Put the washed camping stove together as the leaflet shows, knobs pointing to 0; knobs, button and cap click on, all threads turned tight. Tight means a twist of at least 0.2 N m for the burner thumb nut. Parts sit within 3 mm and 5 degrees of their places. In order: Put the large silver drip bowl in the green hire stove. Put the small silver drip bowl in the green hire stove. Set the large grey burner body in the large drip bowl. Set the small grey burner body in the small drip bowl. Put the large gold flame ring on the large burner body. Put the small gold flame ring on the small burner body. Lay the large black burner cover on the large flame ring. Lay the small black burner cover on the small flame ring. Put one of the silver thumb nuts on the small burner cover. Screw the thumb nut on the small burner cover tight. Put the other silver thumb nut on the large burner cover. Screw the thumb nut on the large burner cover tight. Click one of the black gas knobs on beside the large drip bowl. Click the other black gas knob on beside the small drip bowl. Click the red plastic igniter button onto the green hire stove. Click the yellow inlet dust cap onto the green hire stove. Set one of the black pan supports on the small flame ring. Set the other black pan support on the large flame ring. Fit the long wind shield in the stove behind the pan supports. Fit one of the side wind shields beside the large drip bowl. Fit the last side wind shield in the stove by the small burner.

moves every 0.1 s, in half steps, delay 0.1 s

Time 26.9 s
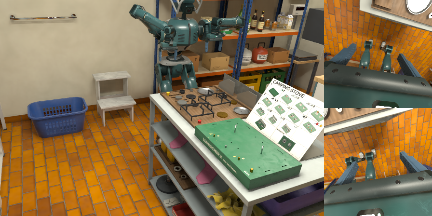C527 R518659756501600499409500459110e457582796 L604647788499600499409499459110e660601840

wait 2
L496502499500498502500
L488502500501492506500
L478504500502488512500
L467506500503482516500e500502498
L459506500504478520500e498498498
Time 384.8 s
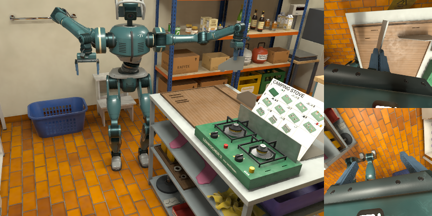C527 R393659668501600499402500478110e342582719 L633645731501600499519498402003e582621777

L505492505500464500500e500488498
L505492505500464500500
L503492506498468500500
L503494504498476500500
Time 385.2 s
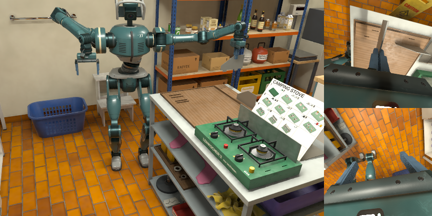C527 R393659668501600499402500478110e342582719 L634643732501600499544499410003e582620777

L503496504500482500500
L502496502500488500500
L500498500
hold
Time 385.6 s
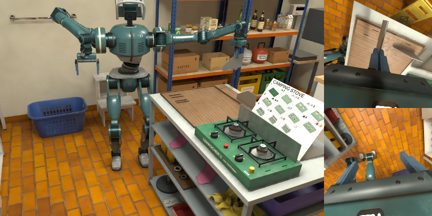C527 R393659668501600499402500478110e342582719 L635643733501600499554499416003e582620777

hold
hold
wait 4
L500500498 B501498498
B503495494
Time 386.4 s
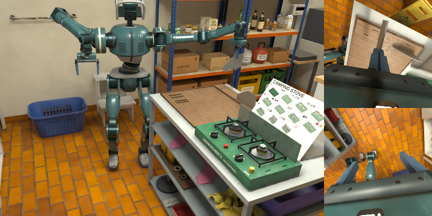C527 R393659668501600499402500479110e341582719 L635643732501600498554498416003e581620776

B505489488
L498498498 B507483481
B510477474
B512473468
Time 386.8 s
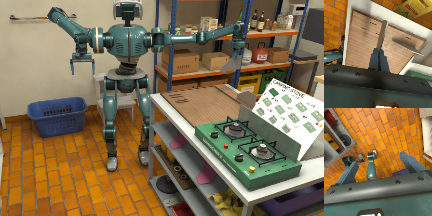C527 R382659667500600499401500484110e333582720 L626643719500600498550498413003e575620765

B513469464
B514466461
B516463458
B516462456
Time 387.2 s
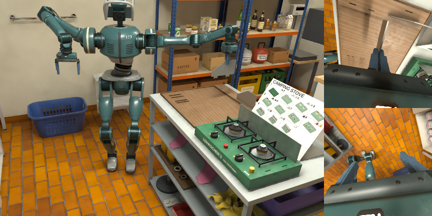C527 R357659666501600499400500495110e314582724 L606643691500600498540498408003e561620742

B516461455
B516462457
B516464459
B514467461
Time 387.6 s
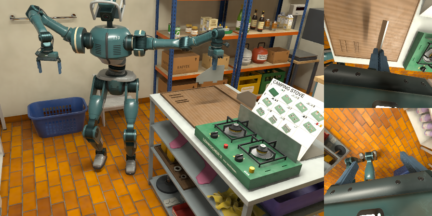C527 R329659668501600499400501507110e294582732 L579643661500600499528499404003e541620719

B513470464
B511474469
B510478476
B507484482
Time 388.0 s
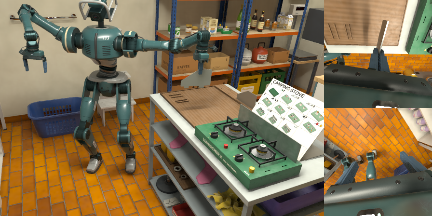C527 R309659672501600499401501516110e280582739 L557643642500600499519499402003e525620703

B505490488
B502496494
B505500501
B513504506
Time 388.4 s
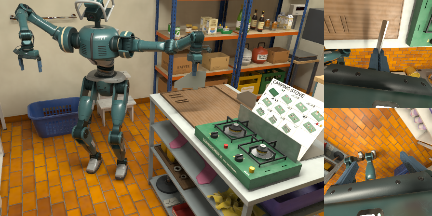C527 R305659673500600499402501518110e277582740 L552643638500600498517498401003e521620699

B525508511
B536511516
B545514520
B553516523
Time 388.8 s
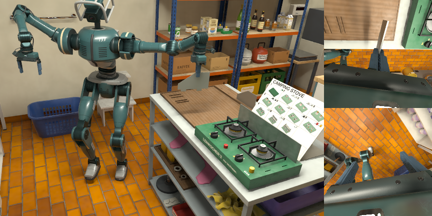C527 R310659655500600499401501514110e280582721 L559643631500600498521498402003e525620691

B559519526
B563520528
B565521530
B566522530
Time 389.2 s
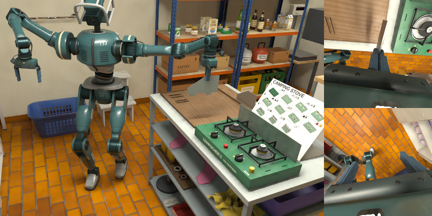C527 R322659622500600499400500506110e287582685 L572643617500600498529498404003e533620674

B565522529
B562520528
B557518526
B550516523
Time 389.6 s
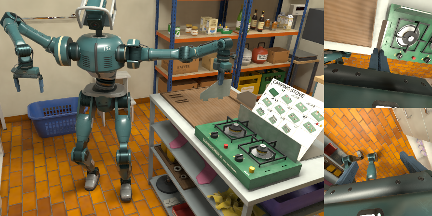C527 R337659589500600499400500498110e297582649 L587643605500600499536499407003e543620659

B542514519
B533510515
B523507510
B512504505
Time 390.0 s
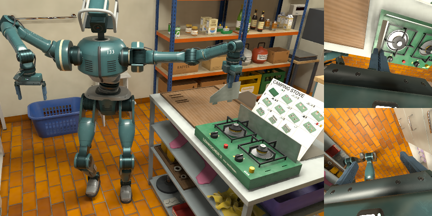C527 R347659571500600499400500493110e304582629 L596643598500600499541499409003e550620650

hold
hold
hold
hold
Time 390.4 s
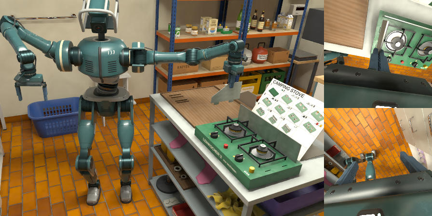C527 R347659571501600499400500493110e304582628 L596643598500600498541498409003e550620650

hold
hold
hold
L500502500
L500520500
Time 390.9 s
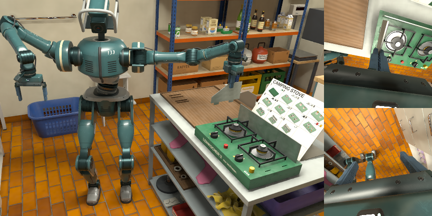C527 R348659570501600499400500493110e304582628 L596643598500600498541498409003e550620650

L500542500
L502566500502502502500
L502582500
L500586500
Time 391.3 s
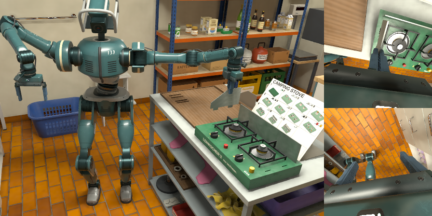C527 R348659570501600499400500493110e304582628 L596656598500600500540500408003e551624654

L498580502
L498564500500500500500
L500546500
L500524500
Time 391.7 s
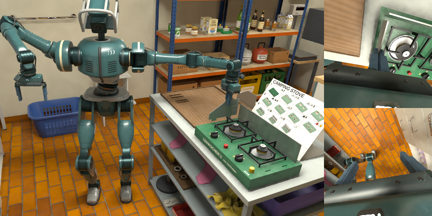C527 R348659570501600499400500493110e304582628 L596670598500600500540500408003e552627657

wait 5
L500498500
hold
L502498500
hold
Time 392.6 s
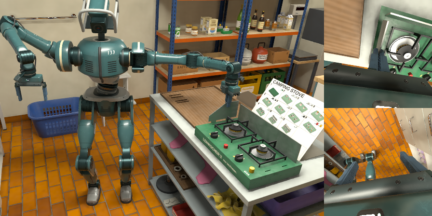C527 R348659570501600499400500493110e304582628 L596671598500600500540500408003e552627658

hold
L506504497
L511506494
L509506494
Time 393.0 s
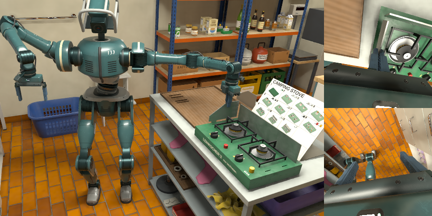C527 R348659570501600499400500493110e304582628 L597671597500600500540500408003e552627656

L504504497
L500504500
L500504500
L500504500
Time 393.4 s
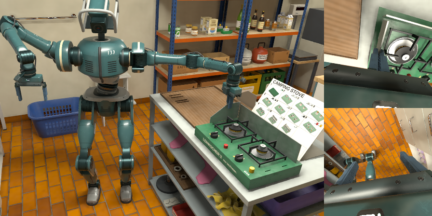C527 R348659570501600499400500493110e304582628 L598672597500600500540500408003e551627655

L500504500
L500504500
L500504500
hold
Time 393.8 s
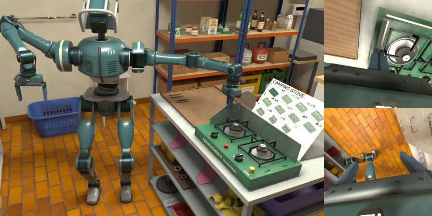C527 R348659570501600499400500493110e304582628 L598673597500600500540500408003e551627655

hold
hold
L500506500
L500510500
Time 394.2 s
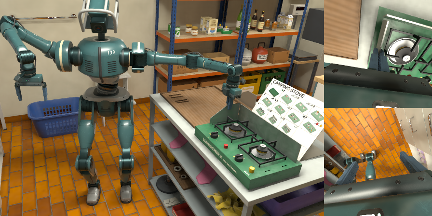C527 R348659570501600499400500493110e304582628 L598674597500600500540500408003e551627656

L500512500
L500510500
L500506500
hold
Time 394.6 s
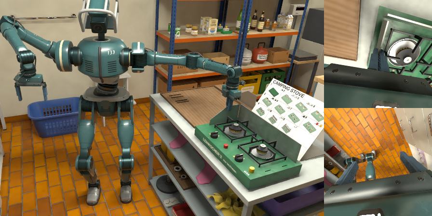C527 R347659570501600499400501493110e304582628 L598676597500600500540500408003e552628656

hold
L502504500500500500519
hold
hold
hold
